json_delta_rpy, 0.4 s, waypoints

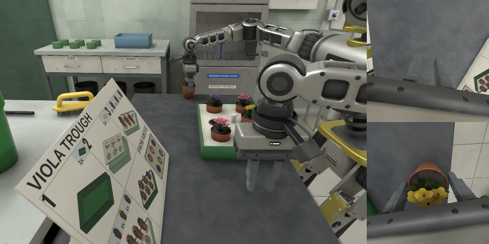R 490 -476 59, 0 0 -100, 3 -100 0, 75. L 469 320 151, 0 0 -100, 99 -12 0, 25. Base. Camera 658 640 466, -11 -87 -47, -99 12 1

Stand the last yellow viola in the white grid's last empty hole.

{"right": {"position": {"x": 0.0, "y": -0.1, "z": 0.1}, "grip": 0.63}, "left": {"position": {"x": 0.0, "y": 0.0, "z": -0.1}}, "base": {"forward": 0.1, "left": 0.1, "turn_left": 0.0}}
